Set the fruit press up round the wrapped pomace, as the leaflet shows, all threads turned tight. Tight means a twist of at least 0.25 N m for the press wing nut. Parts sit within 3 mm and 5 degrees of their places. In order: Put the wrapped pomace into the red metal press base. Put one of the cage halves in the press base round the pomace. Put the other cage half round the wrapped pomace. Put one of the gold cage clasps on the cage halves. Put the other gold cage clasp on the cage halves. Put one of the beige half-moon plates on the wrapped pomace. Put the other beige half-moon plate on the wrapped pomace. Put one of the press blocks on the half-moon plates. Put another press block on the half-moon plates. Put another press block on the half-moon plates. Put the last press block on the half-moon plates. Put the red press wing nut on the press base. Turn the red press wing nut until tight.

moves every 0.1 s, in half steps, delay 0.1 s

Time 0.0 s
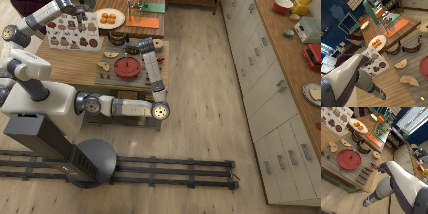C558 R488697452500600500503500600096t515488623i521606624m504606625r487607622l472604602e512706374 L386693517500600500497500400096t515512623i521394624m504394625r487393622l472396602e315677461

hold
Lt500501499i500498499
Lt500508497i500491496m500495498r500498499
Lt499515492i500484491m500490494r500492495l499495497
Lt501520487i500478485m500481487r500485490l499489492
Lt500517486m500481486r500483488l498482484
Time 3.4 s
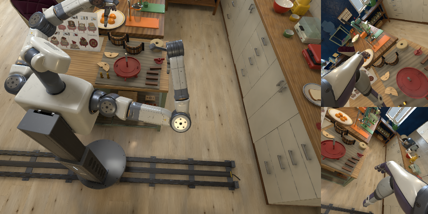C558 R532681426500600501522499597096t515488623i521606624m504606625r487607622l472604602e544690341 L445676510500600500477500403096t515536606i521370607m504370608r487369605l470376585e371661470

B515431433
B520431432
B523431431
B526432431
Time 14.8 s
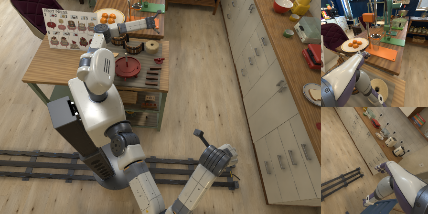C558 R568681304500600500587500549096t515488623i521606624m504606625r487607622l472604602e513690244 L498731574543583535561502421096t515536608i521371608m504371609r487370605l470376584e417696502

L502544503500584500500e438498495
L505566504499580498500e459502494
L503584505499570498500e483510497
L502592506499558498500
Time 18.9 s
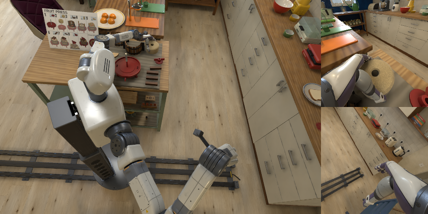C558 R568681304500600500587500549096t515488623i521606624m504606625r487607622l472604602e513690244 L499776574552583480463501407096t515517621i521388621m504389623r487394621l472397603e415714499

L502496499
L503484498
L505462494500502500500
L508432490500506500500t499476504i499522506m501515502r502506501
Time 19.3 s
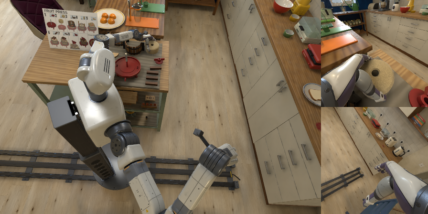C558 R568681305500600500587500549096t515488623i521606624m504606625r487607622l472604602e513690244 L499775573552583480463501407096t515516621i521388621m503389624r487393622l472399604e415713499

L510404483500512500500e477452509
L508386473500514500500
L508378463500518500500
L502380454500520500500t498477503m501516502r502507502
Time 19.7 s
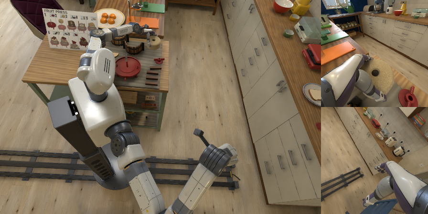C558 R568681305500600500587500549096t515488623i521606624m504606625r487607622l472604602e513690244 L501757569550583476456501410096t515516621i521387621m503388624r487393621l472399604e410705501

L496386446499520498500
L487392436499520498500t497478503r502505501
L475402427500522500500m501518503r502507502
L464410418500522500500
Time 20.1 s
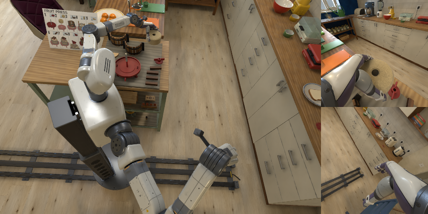C558 R568681305500600500587500549096t515488623i521606624m504606625r487607622l472604602e513690244 L500734556546583469443501418096t516515622i521386621m503387624r487392621l472399604e398696500

L455424412500522500500
L447436408499522498500
L439452406499522498500t496480502i498524507r502508502
L429464406499522498500
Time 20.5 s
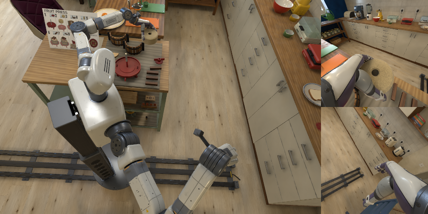C558 R568681305500600500587500549096t515488623i521606624m504606625r487607622l472604602e513690244 L490722538541583463432501427096t515515622i521386621m504387624r487392621l472399604e383690495

L422474406499522498500
L417484409497522500500e416476449
L412494413498522501500e418482443
L408498421500522500500e422482438
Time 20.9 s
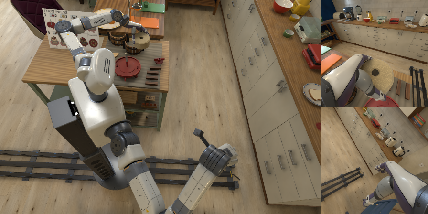C558 R568681305500600500587500549096t515488623i521606624m504606625r487607622l472604602e513690244 L476719521536583458423501436096t515514622i521386620m503387624r487392621l472399604e370685487

L404506430500522500500t496482502i499526507m502519502r502509502
L409510444497522500500
L424512458497518500500
L446512475497512500500
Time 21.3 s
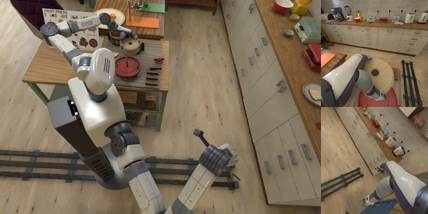C558 R568681304500600500587500549096t515488623i521606624m504606625r487607622l472604602e513690244 L457721507529583453414501449096t515515622i521386621m504387624r487392621l472399604e354682472

L469510487500508500500
L486506498
hold
Lt495483502i498526507r503509502
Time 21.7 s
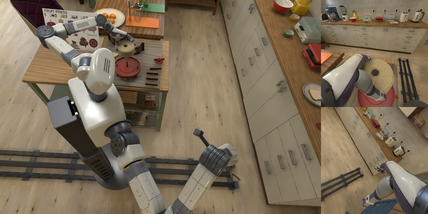C558 R568681305500600500587500549096t515488623i521606624m504606625r487607622l472604602e513690244 L452723505527583452412501452096t515515622i522387621m504387624r487392621l472399604e352682470

L499496498
L499496498
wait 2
L500498500
L498502501498500501500
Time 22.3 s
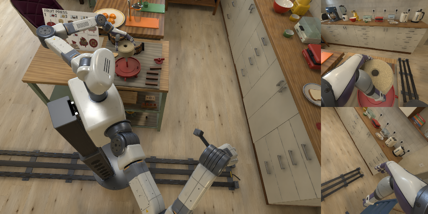C558 R568681305500600500587500549096t515488623i521606624m504606625r487607622l472604602e513690244 L452723505527583451412501452096t514515621i522387621m504388624r488392621l472399604e352682469

L497512500497500500500t497483502i497526507
L497524500497500500500
L497544500497500500500
L497560500
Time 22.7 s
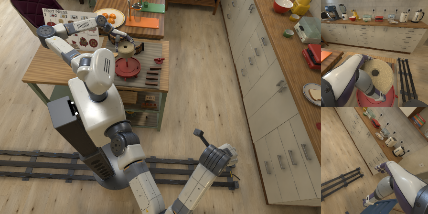C558 R568681305500600500587500549096t515488623i521606624m504606625r487607622l472604602e513690244 L452726505528582450412500452096t514515621i521387621m504388624r488392621l472399604e352682470

L497574500t498483502r502510502
L497582500
L499586498
L499586498
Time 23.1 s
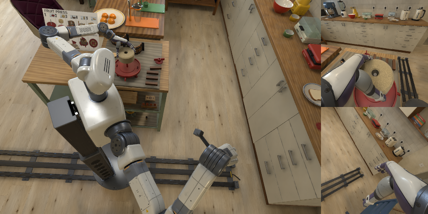C558 R568681305500600500587500549096t515488623i521606624m504606625r487607622l472604602e513690244 L452742505527582449412500452096t515515621i521387621m504388624r487392621l472399604e354684472

L500574500
L498562501
L498542501
L499526498
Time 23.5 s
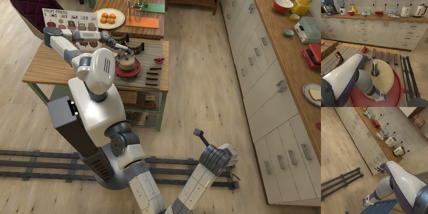C558 R568681305500600500587500549096t515488623i521606624m504606625r487607622l472604602e513690244 L452757505527582449412500452096t515515621i521387621m504388624r487392621l472399604e356687475

L500512497
L499504498
hold
hold
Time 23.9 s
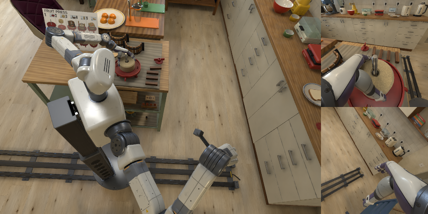C558 R568681305500600500587500549096t515488623i521606624m504606625r487607622l472604602e513690244 L452760505528582450412500452096t515515621i521387621m504388624r487393621l472399604e357687476

hold
L500502500t499492502i498513505m501509502r501505501
Lt499500500i500501500m499500500r499500500
Lt500502499i500498499m500498499r500498499l500498499
Lt500503497i500497497m500496497r500496498l500495497
Lt500506496i500491493m501492493r501490494l500490493
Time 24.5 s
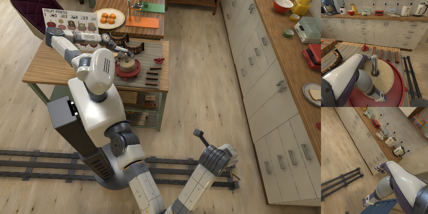C558 R568681304500600500587500549096t515488623i521606624m504606625r487607622l472604602e513690244 L452760505528582450412500452096t515518621i521385620m504386623r487391621l472398604e357687476

Lt500516489i499481484m500484486r501482487l498482485
Lt500516488i500487489m500487489
Lt499511490i500494494m500492492r500491493l499490491
Lt500504495i500502500r500495495l499494494
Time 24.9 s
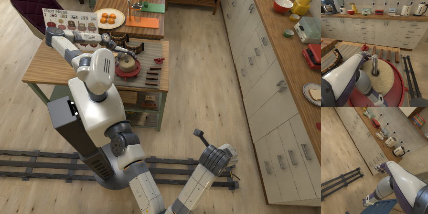C558 R568681304500600500587500549096t515488623i521606624m504606625r487607622l472604602e513690244 L452760505527582450412500452096t515532612i521369607m504373611r488375610l470381591e357687476

hold
hold
hold
L500496500
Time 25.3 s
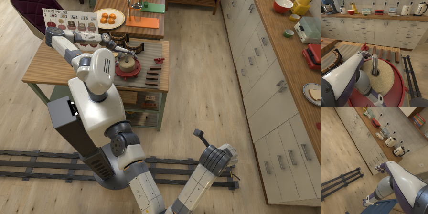C558 R568681304500600500587500549096t515488623i521606624m504606625r487607622l472604602e513690244 L452760505527582450412500452096t515536607i521371607m504371609r488370605l469376585e357687476

L500488500
L498476501
L498466501
L499454498
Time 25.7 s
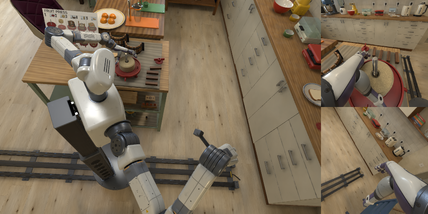C558 R568681305500600500587500549096t515488623i521606624m504606625r487607622l472604602e513690244 L451756505527582450412500452096t515536607i521371607m504371609r488370605l469376584e356686475

L502442499
L500436500
L500436500
L500446500
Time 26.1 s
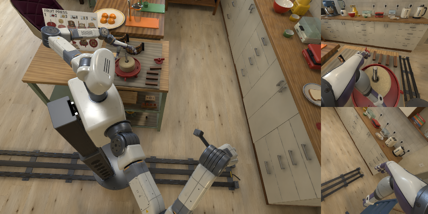C558 R568681304500600500587500549096t515488623i521606624m504606625r487607622l472604602e513690244 L451746505527582450412500452096t515536607i521371607m504371609r488370605l469376584e354684473

L500460500
L500480500
hold
hold
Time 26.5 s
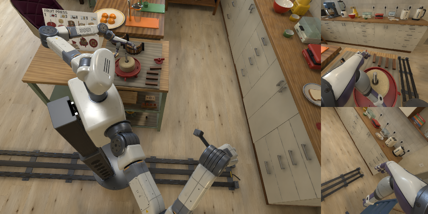C558 R568681304500600500587500549096t515488623i521606624m504606625r487607622l472604602e513690244 L451739505527582450412500452096t515536607i521371607m504371609r488370605l469376584e353683471

hold
Lt500499501i500501502m500500501
Lt500495505i501506506m500503503r500509505l501501502
Lt502488510i502513512m501511509r499542510l502518515
Lt499481513i502519514m502515512r501580488l506560518
Lt501482511i502515510m502518512r502576465l509581490
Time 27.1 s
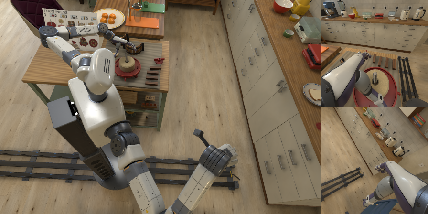C558 R568681304500600500587500549096t515488623i521606624m504606625r487607622l472604602e513690244 L451739505527582450412500452096t516529614i522379616m505377614r487396614l471386595e353683471

Lt502487507i501512506m501514508r501546456l507565459
Lr501514469l504527457
Lt500498501m500504502r501503487l501503480
Lt498500500l501500497
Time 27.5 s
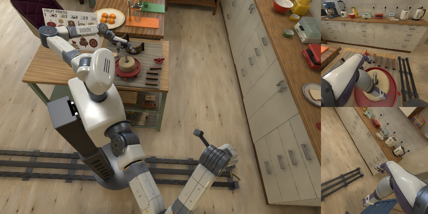C558 R568681304500600500587500549096t515488623i521606624m504606625r487607622l472604602e513690244 L451739505527582450412500452096t518512623i524393624m506393625r490460570l479461564e353683471

L500498503501504502500t498483501i500512501m500513500r500500498l500500497
L500496510502512503500
L499494523506526505500t499485501i500513500m500512500
L499492540511544509500t499488500i500511500m500512500
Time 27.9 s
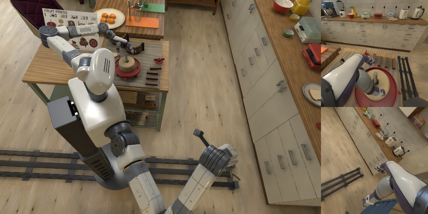C558 R568681304500600500587500549096t515488623i521606624m504606625r487607622l472604602e513690244 L451739506525583449411499455081t516500624i524404626m506403625r490460567l479461561e354683472

L500492556517560510500t500485500i500513500m500512500
L505494570521574509500t500486500i500513500m500512500
L509500575523580508500t500489500i500512500m500512500
L512506577526584506500t500491500i500512500m500512500
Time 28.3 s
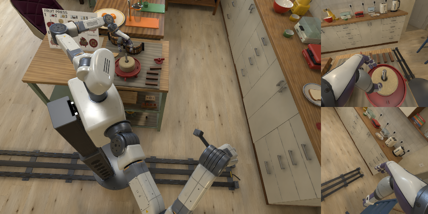C558 R568681305500600500587500549096t515488623i521606624m504606625r487607622l472604602e513690244 L450738518498589455400496497048t515483624i524420625m506418625r490460566l478461560e371688488

L516514575527582503500t500492500i500512500m500512500
L517522573526584499500t500500499i500501500m500501500
L521530571527584496500t501490498i499505499m500505499r500500498l501499498
L523538567526584492500t500499500i500502500m500501500r500500499l501500500
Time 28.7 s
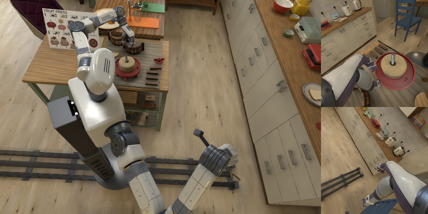C558 R568681304500600500587500549096t515488623i521606624m504606625r487607622l472604602e513690244 L451740532479595476411491544030t515475624i524431625m506430625r490460566l478461560e388691497

L526546565526584489500t501488498i499508499m500508499r500500498l500500499e603508521
L527554559524582486500t500501501i501501501m500503501r500500501l500500501
L528554554520580483500t500493498i500503499m500503499r500499500l500500499
L525556543516574484500t499505501i501498500m500499500r500500501l500500501
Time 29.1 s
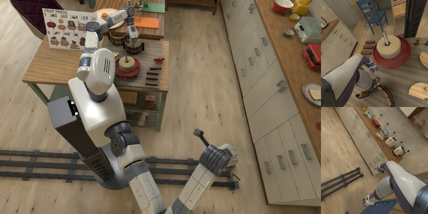C558 R568681305500600500587500549096t515488623i521606624m504606625r487607622l472604602e513690244 L456749546481598504447486583018t516468623i523436625m506434625r490460565l479461559e409693502

L521546534512558486500i500499500m500499500
L513532522508538490500
L509516513505522494500
L503506505
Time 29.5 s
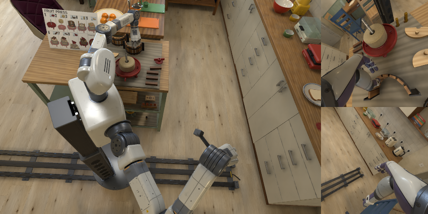C558 R568681305500600500587500549096t515488623i521606624m504606625r487607622l472604602e513690244 L461758554496598518484482597024t515472624i524434625m506434625r490460566l478461560e423697502

hold
hold
hold
L500504500
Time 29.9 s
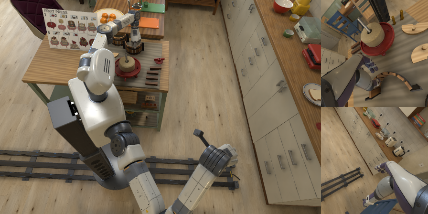C558 R568681304500600500587500549096t515488623i521606624m504606625r487607622l472604602e513690244 L461759554497598519486481597024t515473624i524434625m506433625r490460566l478461560e423697502

L500508500
L500516500
L501524502
L501530502
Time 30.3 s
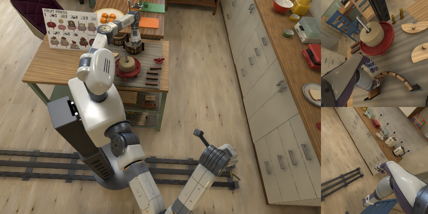C558 R568681304500600500587500549096t515488623i521606624m504606625r487607622l472604602e513690244 L461761554497598519486481597024t515473624i524434625m506433625r490460566l478461560e423698502

L500528500t500496500i500504500m500504500
L499522498
L500512500t500496500i500505500m500504500
Lt500496500i500505500m500504500
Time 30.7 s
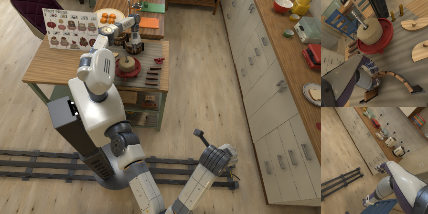C558 R568681305500600500587500549096t515488623i521606624m504606625r487607622l472604602e513690244 L461766554497598519486481597017t515469624i524438625m506437625r490460566l478461560e425701502

Li500505500m500504500
Lt500497500i500505500m500504500
Lt500497500i500505500m500504500
Lt500497500i500505500m500504500
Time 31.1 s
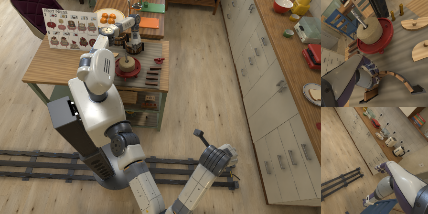C558 R568681304500600500587500549096t515488623i521606624m504606625r487607622l472604602e513690244 L462766554497598519486481597009t515466624i524443625m506441625r490460566l478461560e425701502

Lt500496500i500501500m500504500
Lt500501500m500505500
Lt501496499i499504499m500501499
Lt501487496i498509497m500505497r500499498l501500498
Lt502478492i497512496m500508495r500500497
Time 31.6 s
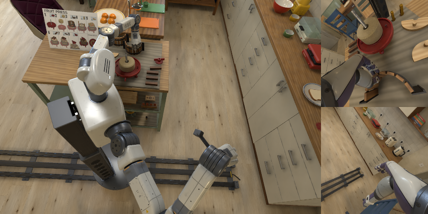C558 R568681304500600500587500549096t515488623i521606624m504606625r487607622l472604602e513690244 L462766554497598519486481597005t515465624i524445626m506444625r490460566l478461559e425701502

Lt502478491i497513495m499510495l501499497
L500498500t503478491i497514495m499510495r500500497
L500494500r500500497l501500497
L500486500499494498500r500500497l500500498
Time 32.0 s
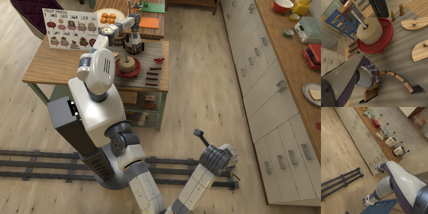C558 R568681305500600500587500549096t515488623i521606624m504606625r487607622l472604602e513690244 L461766554497598519486481597003t515463624i523445626m506445625r490460562l479460556e425701502

L500476500499484498500r500500497l500500498
L500466500500466500500r500500497l500500498
L499458498503446500500
L497456500503430500500r500499498l500499498e433476506
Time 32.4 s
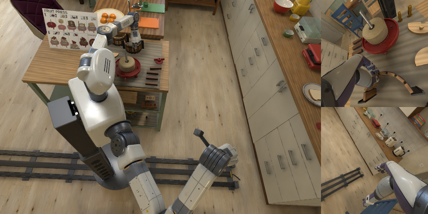C558 R568681305500600500587500549096t515488623i521606624m504606625r487607622l472604602e513690244 L461761554494598518471481594003t515464624i523446626m506445625r490460559l479460554e422699502

L497458500500422500500e428478499
L498460501500416500500e426478496
L498458501500414500500t502478491r500499499l500499499
L496456501500412500500
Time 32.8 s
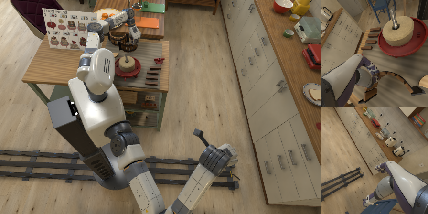C558 R568681305500600500587500549096t515488623i521606624m504606625r487607622l472604602e513690244 L461753554484598511422480560003t515464624i523446626m506445625r490459557l478459552e405694501

L494456499498412501500
L490456500498412501500i498512495r499499499
L490454500498414501500
L488452501500412500500
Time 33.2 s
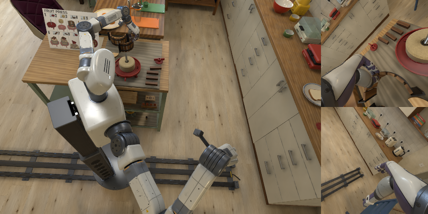C558 R568681305500600500587500549096t515488623i521606624m504606625r487607622l472604602e513690244 L459744554480598499402480506003t514464624i524446626m506445625r490458556l478458551e392691498

L490452500500414500500
L484452499498414501500
L480450497498414501500
L475450493498412501500
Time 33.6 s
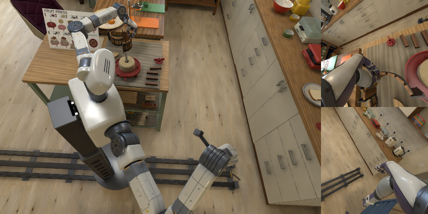C558 R568681305500600500587500549096t515488623i521606624m504606625r487607622l472604602e513690244 L456736553483598489412480457003t514464624i524446626m506445625r490458556l478458551e384690495

L470452489498412501500
L466462483498414501500
L463474472498414501500
L466498458497414500500
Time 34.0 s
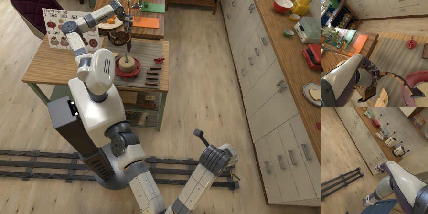C558 R568681305500600500587500549096t515488623i521606624m504606625r487607622l472604602e513690244 L450727550493598480458479412003t514464624i524446626m506445625r490458556l478458551e375689491

L476522441497420500500
L491546431498430501500
L505560428498446501500
L512562438497462500500
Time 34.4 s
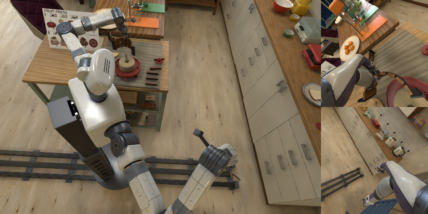C558 R568681304500600500587500549096t515488623i521606624m504606625r487607622l472604602e513690244 L447733539503598479500479402003t514464624i524446626m506445625r490458556l478458551e371688488

L513554452497478500500t504477491m499509496r500499499l500500499
L510540469
L505524482500498500500
L501510492
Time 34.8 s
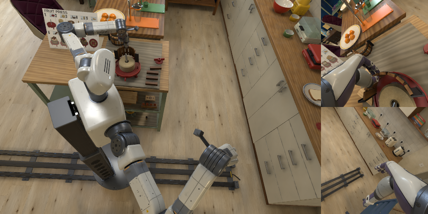C558 R568681305500600500587500549096t515488623i521606624m504606625r487607622l472604602e513690244 L450744530506598479513479403003t515464624i524446626m505445625r490457556l478458551e371688488

L499502496
hold
L500498500497500500500
hold
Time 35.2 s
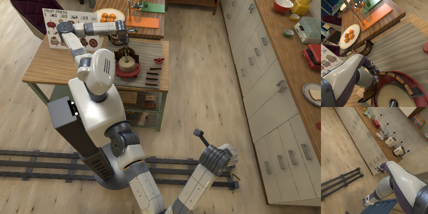C558 R568681305500600500587500549096t515488623i521606624m504606625r487607622l472604602e513690244 L450744529506598479513479403003t515464624i524446626m505445625r490457555l478458551e371688488

L500498500
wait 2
L499500496500498500500e498506501
L498502494e496506501
L498506487500496500500e496504498
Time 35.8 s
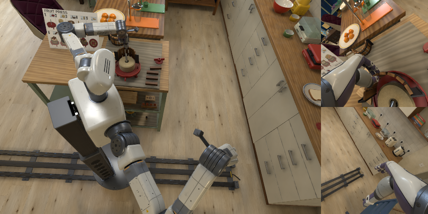C558 R568681305500600500587500549096t515488623i521606624m504606625r487607622l472604602e513690244 L450744529506598479514478403003t515464624i524446626m505445625r490457555l478458551e371688488

L497508482499494498500
L496514476499494498500
L497512475499494498500
L498514480500494500500
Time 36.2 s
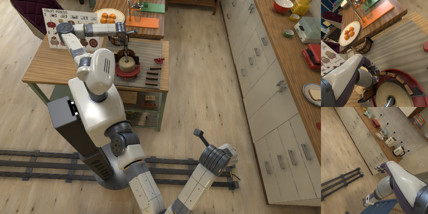C558 R568681305500600500587500549096t515488623i521606624m504606625r487607622l472604602e513690244 L449747525507597479517478404003t515464624i524446626m505445625r490457555l478458551e370688487

L498512484
L499514491
L499512496
L500512500
